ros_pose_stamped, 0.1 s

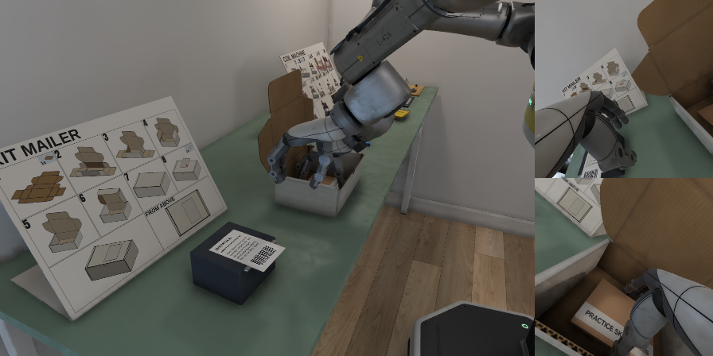R 581 64 797, 2 -1 -100, 99 -12 2, 103, tips 9 -10 133, 25 108 136, 6 111 136, -11 110 132. L 582 296 934, 15 0 -99, -99 -4 -15, 48, tips 13 -18 134, 25 -83 135, 7 -83 135, -12 -84 131. Base. Camera 405 978 1282, 30 -84 -45, -94 -33 0
right_pose: {position: {x: 0.5814, y: 0.0643, z: 0.7973}, orientation: {x: 0.747, y: 0.664, z: 0.006, w: 0.011}}
right_gripper: {position: 0.1028}
right_thumb: {thumb_x: 0.0088, thumb_y: -0.0097, thumb_z: 0.1331}
right_index: {index_x: 0.0248, index_y: 0.1082, index_z: 0.1362}
right_middle: {middle_x: 0.0063, middle_y: 0.1105, middle_z: 0.1356}
right_ring: {ring_x: -0.0115, ring_y: 0.1101, ring_z: 0.1320}
left_pose: {position: {x: 0.5821, y: 0.2963, z: 0.9337}, orientation: {x: -0.718, y: 0.691, z: -0.053, w: 0.053}}
left_gripper: {position: 0.0484}
left_thumb: {thumb_x: 0.0133, thumb_y: -0.0185, thumb_z: 0.1340}
left_index: {index_x: 0.0246, index_y: -0.0831, index_z: 0.1353}
left_middle: {middle_x: 0.0066, middle_y: -0.0831, middle_z: 0.1354}
left_ring: {ring_x: -0.0115, ring_y: -0.0839, ring_z: 0.1311}
base: {forward: 0.0000, left: 0.0000, turn_left: 0.000}

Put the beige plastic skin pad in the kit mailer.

right_pose: {position: {x: 0.5808, y: 0.0644, z: 0.8066}, orientation: {x: 0.747, y: 0.665, z: 0.004, w: 0.008}}
right_gripper: {position: 0.1037}
right_thumb: {thumb_x: 0.0089, thumb_y: -0.0100, thumb_z: 0.1334}
right_index: {index_x: 0.0248, index_y: 0.1089, index_z: 0.1362}
right_middle: {middle_x: 0.0063, middle_y: 0.1121, middle_z: 0.1358}
right_ring: {ring_x: -0.0114, ring_y: 0.1097, ring_z: 0.1319}
left_pose: {position: {x: 0.5823, y: 0.2965, z: 0.9336}, orientation: {x: -0.718, y: 0.691, z: -0.053, w: 0.054}}
left_thumb: {thumb_x: 0.0134, thumb_y: -0.0191, thumb_z: 0.1339}
left_index: {index_x: 0.0246, index_y: -0.0832, index_z: 0.1353}
left_middle: {middle_x: 0.0067, middle_y: -0.0838, middle_z: 0.1354}
left_ring: {ring_x: -0.0116, ring_y: -0.0840, ring_z: 0.1310}
base: {forward: 0.0000, left: -0.0001, turn_left: 0.000}
